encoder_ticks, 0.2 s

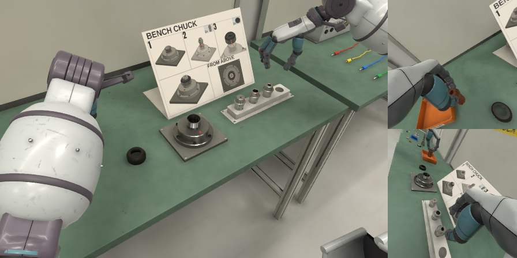R joints 123 44 -67 98 95 -71 -7, 783 -85 166, 3 5 -100, 49 87 6, 45, tips 21 25 153, 30 91 155, 6 91 154. L joints 146 84 -93 107 71 -73 40, 716 563 164, 7 1 -100, -96 -27 -7, 20, tips 22 -38 153, 29 -79 154, 6 -77 154. Torso joints 282. Camera 111 528 669, 66 -30 -69, -39 -92 3
3447,2547,1286,3163,3133,1240,1973,45,21,25,153,30,91,155,6,91,154,3707,3005,990,3260,2859,1221,2498,20,22,-38,153,29,-79,154,6,-77,154,282

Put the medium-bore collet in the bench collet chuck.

3429,2544,1289,3135,3189,1237,1857,45,21,26,154,30,91,155,6,91,154,3702,3019,991,3207,2854,1230,2462,5,24,-61,145,29,-64,149,6,-69,151,281
